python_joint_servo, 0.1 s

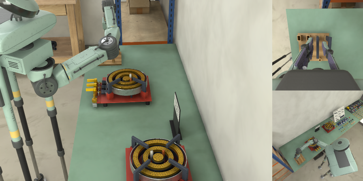R joints -52 103 -79 71 97 -88 7, 215 665 135, -14 26 -96, 89 46 0, 28. Torso joints 619. Base. Camera 1183 -987 1005, -36 75 -56, 90 43 -1
arm.servo_j([-0.899, 1.793, -1.375, 1.234, 1.687, -1.528, 0.122])
arm.gripper.move(0.028)
torso.move(0.619)
base.move(0.000, 0.000, 0.000)

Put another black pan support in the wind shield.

arm.servo_j([-0.892, 1.781, -1.381, 1.254, 1.672, -1.515, 0.121])
